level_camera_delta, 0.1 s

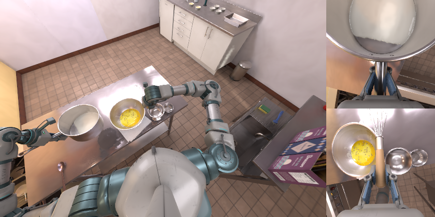R -102 605 355, -26 93 27, 91 15 38, 21. L -554 613 150, 15 96 22, 76 3 -65, 0. Base. Head -15 61. Camera 1819, 0 88 48, 100 -1 0

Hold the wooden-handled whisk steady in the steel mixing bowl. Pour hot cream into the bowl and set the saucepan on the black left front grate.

R520492530505498494479 L503512486510489491500 B500500500
